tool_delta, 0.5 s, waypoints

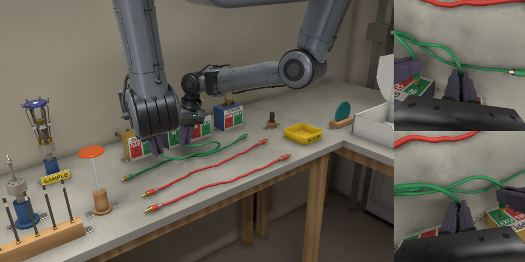R -72 516 1076, -23 97 -3, -82 -21 -53, 9. L -158 517 1019, 12 97 20, -82 21 -53, 9. Base. Camera 1349, -2 41 91, 100 6 0

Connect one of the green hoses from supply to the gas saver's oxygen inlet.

R495497506500500500491 L495500506500500501491 B500500500
